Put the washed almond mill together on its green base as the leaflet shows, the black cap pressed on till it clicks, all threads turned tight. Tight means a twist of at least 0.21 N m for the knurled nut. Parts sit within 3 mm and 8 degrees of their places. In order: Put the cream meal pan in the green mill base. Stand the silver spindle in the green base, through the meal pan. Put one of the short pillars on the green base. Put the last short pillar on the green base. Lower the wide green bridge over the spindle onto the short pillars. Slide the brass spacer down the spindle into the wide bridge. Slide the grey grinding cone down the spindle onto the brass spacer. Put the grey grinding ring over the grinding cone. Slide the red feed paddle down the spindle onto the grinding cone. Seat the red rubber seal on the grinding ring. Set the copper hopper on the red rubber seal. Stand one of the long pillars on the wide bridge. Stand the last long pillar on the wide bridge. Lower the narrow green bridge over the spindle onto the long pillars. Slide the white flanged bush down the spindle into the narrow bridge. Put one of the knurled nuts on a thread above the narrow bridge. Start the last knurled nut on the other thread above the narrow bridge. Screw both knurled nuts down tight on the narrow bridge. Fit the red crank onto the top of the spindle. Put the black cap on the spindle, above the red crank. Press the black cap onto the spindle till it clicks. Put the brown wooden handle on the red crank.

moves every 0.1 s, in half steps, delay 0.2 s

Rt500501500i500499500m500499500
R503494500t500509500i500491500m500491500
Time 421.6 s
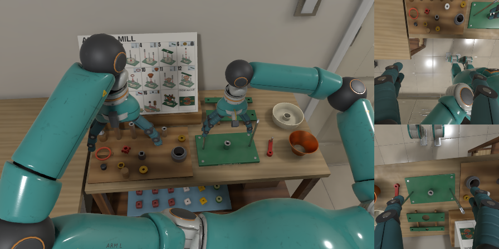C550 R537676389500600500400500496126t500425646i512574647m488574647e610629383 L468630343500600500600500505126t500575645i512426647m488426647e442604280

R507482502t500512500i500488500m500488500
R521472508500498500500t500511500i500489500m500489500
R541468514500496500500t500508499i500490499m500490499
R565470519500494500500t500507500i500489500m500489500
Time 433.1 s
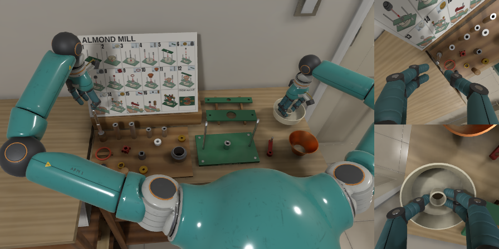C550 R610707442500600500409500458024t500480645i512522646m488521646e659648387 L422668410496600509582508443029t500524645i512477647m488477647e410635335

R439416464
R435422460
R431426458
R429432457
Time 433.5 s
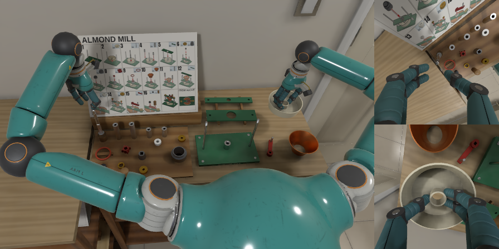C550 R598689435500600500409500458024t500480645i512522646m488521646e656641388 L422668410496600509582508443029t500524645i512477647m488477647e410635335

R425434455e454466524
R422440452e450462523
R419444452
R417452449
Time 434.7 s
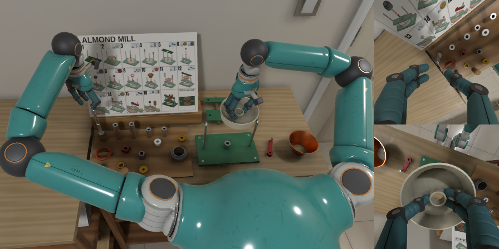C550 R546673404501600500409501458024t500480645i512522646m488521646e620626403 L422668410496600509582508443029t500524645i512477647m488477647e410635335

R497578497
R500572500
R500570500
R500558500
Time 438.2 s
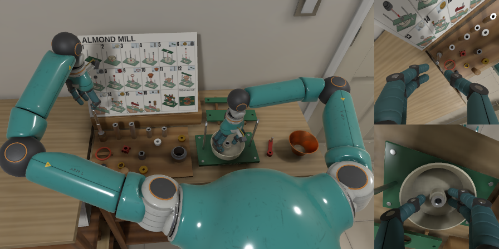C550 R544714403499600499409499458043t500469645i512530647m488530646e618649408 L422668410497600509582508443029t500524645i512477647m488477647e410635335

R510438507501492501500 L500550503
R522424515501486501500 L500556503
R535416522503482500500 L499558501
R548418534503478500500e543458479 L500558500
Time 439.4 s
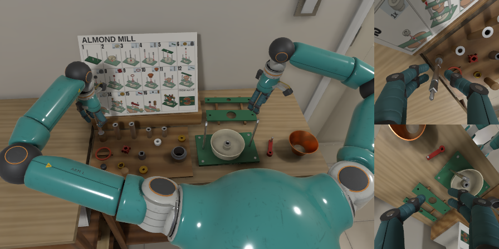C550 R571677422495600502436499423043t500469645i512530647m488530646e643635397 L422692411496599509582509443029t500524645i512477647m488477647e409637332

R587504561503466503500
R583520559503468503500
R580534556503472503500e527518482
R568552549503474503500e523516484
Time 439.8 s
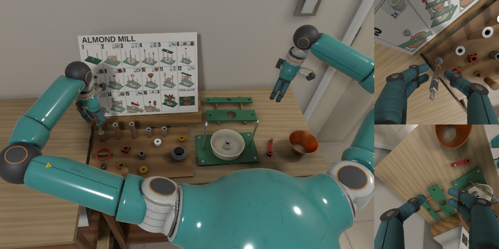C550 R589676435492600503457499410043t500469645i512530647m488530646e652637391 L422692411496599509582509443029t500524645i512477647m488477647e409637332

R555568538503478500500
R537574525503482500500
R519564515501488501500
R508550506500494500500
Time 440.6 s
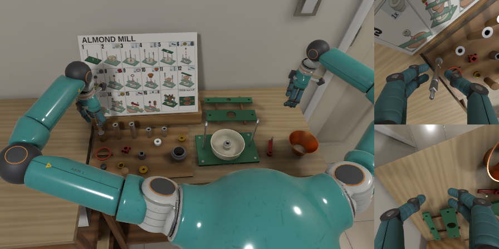C550 R607698448489599502481500402044t500469645i512530647m488530646e658646387 L422692411496599509582509443029t500524645i512477647m488477647e409637332

hold
Lt500496500i500504500m500504500
Li500505500m500505500
Lt500496500i500505500m500505500
Lt500496500i500505500m500505500
Lt500496500i500505500m500505500
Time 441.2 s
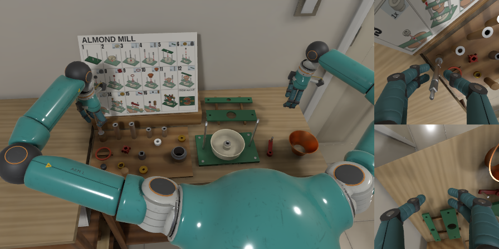C550 R607698448489599502481500402044t500469645i512530647m488530646e659647387 L422692411496599509582509443024t500521645i512480647m488480647e409637332

Lt500496500i500505500m500505500
Lt500496500i500505500m500505500
Lt500496500i500505500m500505500
Lt500496500i500505500m500505500
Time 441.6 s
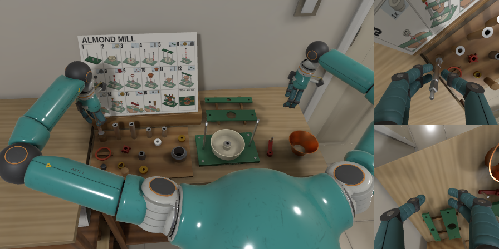C550 R607698448489599502481500402044t500469645i512530647m488530646e658647387 L422692411496599509582509443014t500517645i512485647m488485647e409637332

Lt500496500i500505500m500505500
Lt500496500i500505500m500505500
Lt500500501i500501500m500503500
Lt500497498i500504498m500502498
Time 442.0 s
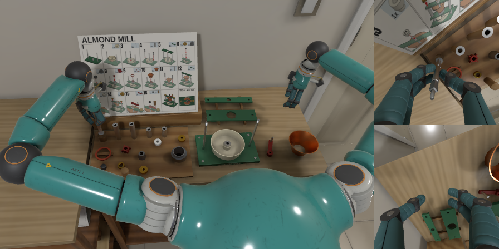C550 R607698448489599502481500402044t500469645i512530647m488530646e658647387 L422692411496599509582509443005t500512645i512490647m488491647e409637332

Lt500493496i500507496m500504497
L500498500t500489495i500509496m500506497
L500488500t500491496
L501474501i500509496
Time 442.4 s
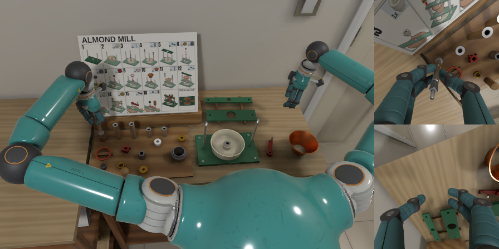C550 R607698448489599502481500402044t500469645i512530647m488530646e658647387 L422692411496599509582509443001t500511645i512491647m488495645e409637332

L503454500500502500500t500492497i500510496
L504434499500504500500
L517418498500508500500i500511496
L535410497500514500500
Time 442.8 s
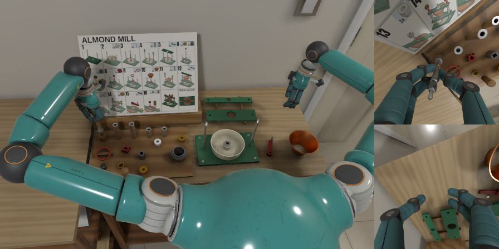C550 R607698448489599502481500402044t500469645i512530647m488530646e658647387 L422686411496599509581509443000t500510644i512491647m488499644e409637333

L554414496500518500500
L569422495499522499500e513488537
L581432495499526499500
R500500500501498501500 L585438494500528500500
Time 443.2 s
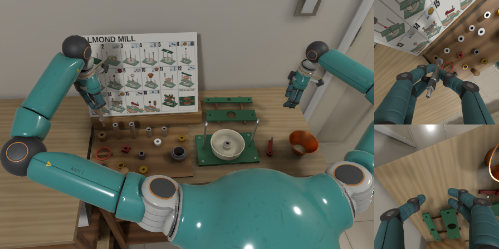C550 R607698448489599502481500402044t500469645i512530647m488530646e658646387 L430668410496599510576509435000t500509645i512491647m488499644e410636337

L591448494500530500500e523486550
R500500500500500500500 L594454494500532500500e527472543
L596458494500534500500e531460539
L599462495499534499500e534456536
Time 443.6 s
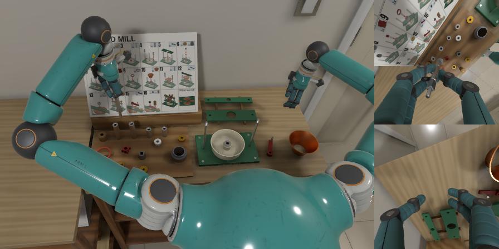C550 R607698448488599502482500402044t500469645i512530647m488530646e659646387 L448655409499599510561509421000t500509645i512491647m488499644e414633347

L601466493499536499500e539450532
L601472493500536500500e541458535
L601478493500536500500i500512495m500502500e544460535
L599482495499536499500e547462535
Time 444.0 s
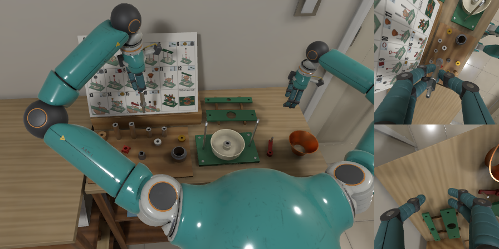C550 R607698448489599502482500402044t500469645i512530647m488530646e659646387 L469646408501600510538508408000t500509645i512491647m488499644e422623355

L602486495499536499500e551472543
L605492495500536500500e555480547
L605498495501536499500e559484549
L606504493500536497500e562486546
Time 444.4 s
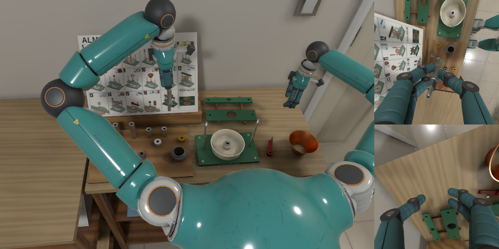C550 R607698448489599502482500402044t500469645i512530647m488530646e659646387 L492642406504600509512508401000t500509645i512491647m488499644e432615364

L603512493499534499500
L601522493500530500500
L598534496500528500500
L592546496500528500500e561510539
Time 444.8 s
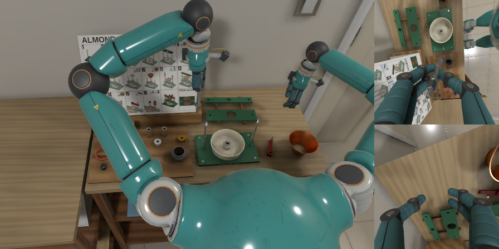C550 R607698448489599502482500402044t500469645i512530647m488530646e659646387 L515644405506600507485508401000t500509645i512491647m488499644e446612375

L581564495499526499500e551518534
L565578496499522499500e540526531
L542586498501518499500
L527588499501514499500
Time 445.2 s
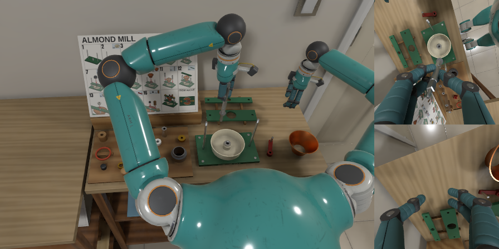C550 R607698448489599502482500402044t500469645i512530647m488530646e659647387 L535654404507600505465507407000t500509645i512491647m488499644e460614384

L511582500500508500500
L503568500500504500500
L500548500e493536513
L500532500e494526508
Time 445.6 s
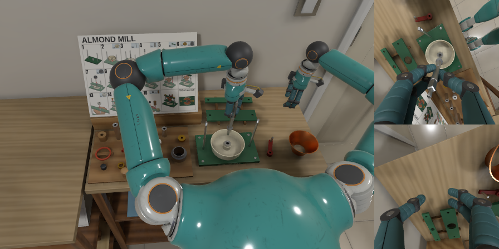C550 R607698448489599502482500402044t500469645i512530647m488530646e659647387 L541672403508600504455507411000t500510645i512491647m488499644e464623389

L500516500i500513495m500502499
hold
hold
hold
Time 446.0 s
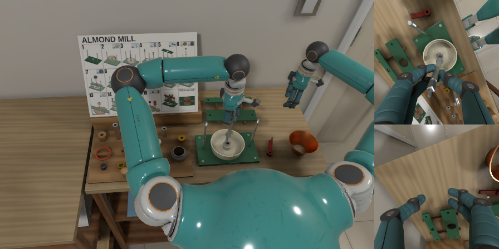C550 R607698448489599502482500402044t500469645i512530647m488530646e659647387 L541680403508600504455508411000t500510645i512491647m488499644e463628391

Rt500496500i500504500m500504500 L499502499502500496500
Rt500487500i500513500m500513500 L499508496502500493500
Rt500485500i500515500m500515500 L499512496502502493500
L500516497503502494500
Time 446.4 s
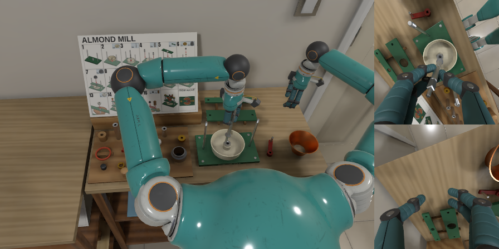C550 R607698448489599502482500402045t500469645i512530647m488530646e659647387 L542681403509599505455509411000t500510645i512491647m488500644e462628391

L499526499
L499532499
L500530500
L500524500
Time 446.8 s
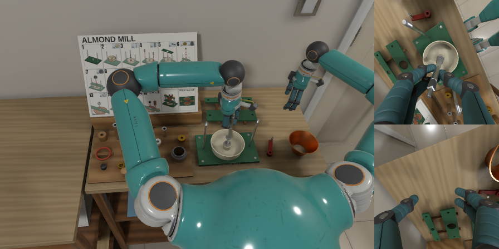C550 R607698448489599502482500402073t500455645i512544647m488544647e659647387 L541684402513599506454512412000t500510645i512491647m488500644e460631391

L500512500
L500504500
hold
hold
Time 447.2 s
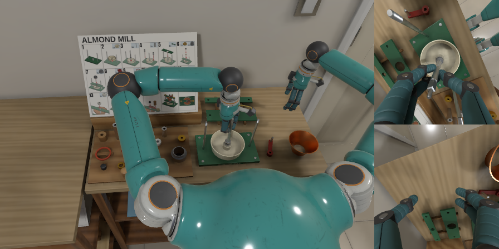C550 R607698448489599502482500402074t500454645i512545647m488545646e659647387 L541689402513599506454512412000t500510645i512491647m488500644e459634392

Lt500494497i500510495
Lt500498500i500503499m500501500
Lt500501500i500499500m500499500
Lt500502500i500498500m500497500
Lt500503500i500497500m500496500
Lt500504500i500496500m500495500
Lt500513500i500488499m500483502
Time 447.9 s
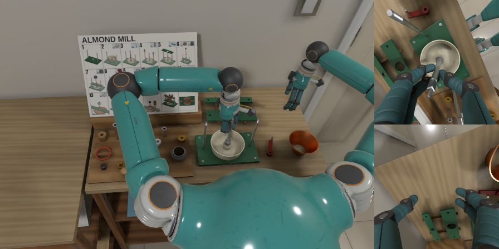C550 R607698448489599502482500402074t500454645i512545647m488545646e659647387 L541690402513599506454512412000t500511645i512489648m488499644e459634392

Lt500513500i500487499m500481502
Lt500510500i500490499m500483502
Lt500504500
hold
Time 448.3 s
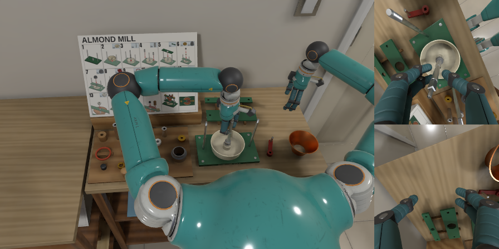C550 R607698448489599502482500402074t500454645i512545647m488545646e659647387 L541690402513599506454512412021t500521645i512480647m488486646e459634392

Lm500498500
L500498500
L500486500m500499500
L500472500
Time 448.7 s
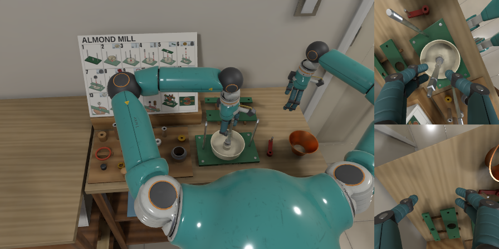C550 R607698448489599502482500402074t500454645i512545647m488545646e659647387 L541690402513599506454512412033t500525645i512475647m488477647e459634392

L500450500
L493432501501500504500
L470422506504502510500e495450480
L446424510505502514500
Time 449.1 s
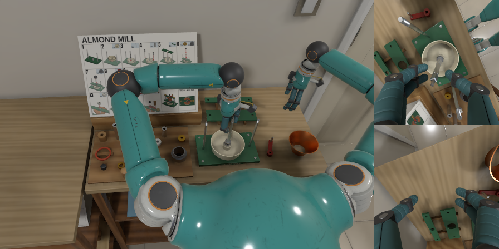C550 R607698448489599502482500402074t500454645i512545647m488545646e659647387 L541684402513599506455512412033t500525645i512475647m488476647e460631391

L422440516507502519500
L405464521506504524500
L399484524509504527500
L399502524510504529500e456490470
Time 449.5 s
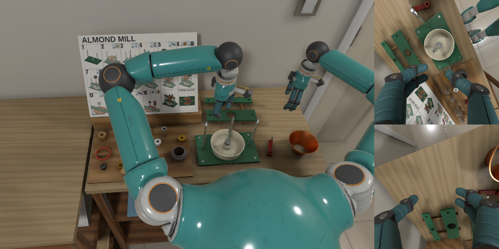C550 R607698448489599502482500402074t500454645i512545647m488545646e659646387 L530668405503599510452511413033t500525645i512475647m488476647e456622386

L399520524509504530500e459482465
L403532523510504529500e460492469
L407548521510504529500e461512479
L417564520510504529500e468524489
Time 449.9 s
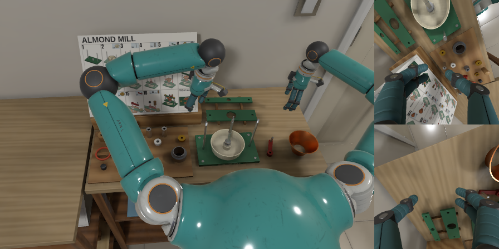C550 R607698448489599502482500402074t500454645i512545647m488545646e659647387 L508668410483597517448506415033t500525645i512475647m488476647e446620379

R500502500 L430580516511504526500
L444588514509504522500
L464584509507502516500
L481574504505502511500
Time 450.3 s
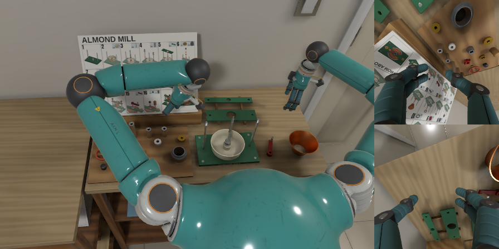C550 R607698448489599502482500402074t500454645i512545647m488545646e659646387 L489681415465590526444502417033t500525645i512475647m488476647e439624376

L493558501504500507500
L499538501503500503500
L501518501
L500506500
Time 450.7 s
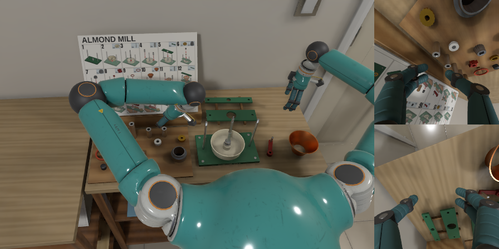C550 R607698448489599502482500402074t500454645i512545647m488545646e659646387 L483697416457585530443500418033t500525645i512475647m488476647e438632379

hold
hold
L501510499
L503522500
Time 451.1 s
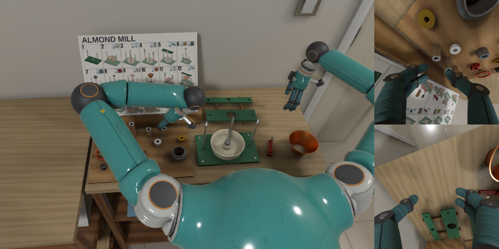C550 R607698448489599502482500402074t500454645i512545647m488545646e659646387 L483700416457585530443500418033t500525645i512475647m488476647e438633379

L503538500e505512509
L503548500
L501542499
L500528500
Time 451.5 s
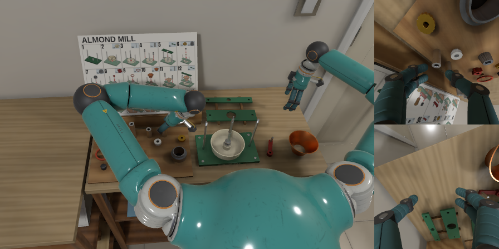C550 R607698448489599502482500402074t500454645i512545647m488545646e659647387 L484706416457585530443500418033t500525645i512475647m488476647e439635381

L500516500
hold
hold
hold
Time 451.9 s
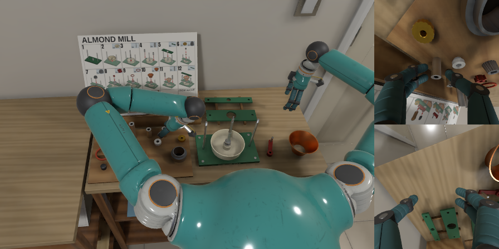C550 R607698448489599502482500402074t500454645i512545647m488545646e659647387 L484711416457585530443500418033t500525645i512475647m488476647e439639382

Lt500495500i500505500m500505500
hold
Lt500495500m500505500
Lt500495500i500505500m500505500
Lt500495500i500505500m500505500
Lt500495500i500505500m500505500
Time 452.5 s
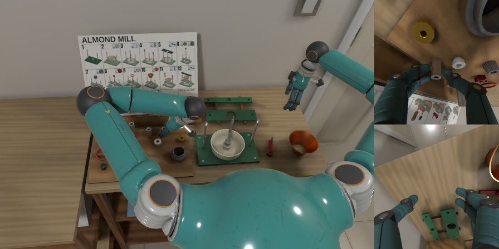C550 R607698448489599502482500402074t500454645i512545647m488545646e659647387 L484711416457585530443500418023t500520645i512480646m488480647e439639382

Lt500495500i500505500m500505500
Lt500495500i500505500m500505500
Lt500501500i500505500m500501500
Lt500496498i500503499m500504498
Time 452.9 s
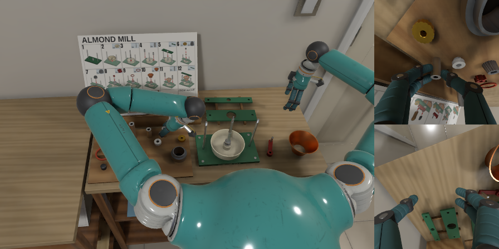C550 R607698448489599502482500402074t500454645i512545647m488545646e659647387 L484711416457585530443500418014t500516646i512485647m488485647e439639382

Lt500488495i500507497m500509496
Lt500482492i500511495m500513495
L500492500t500486494i500508496m500510496
L500480500i500509496m500511496
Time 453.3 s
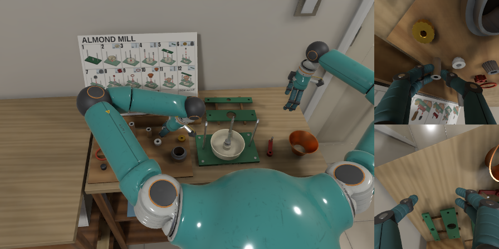C550 R607698448489599502482500402074t500454645i512545647m488545646e659647387 L484711416457585530443500418011t500514645i512487646m488486646e439639382

L501460501
L503438500499502499500
L511420498
L521406494499500499500
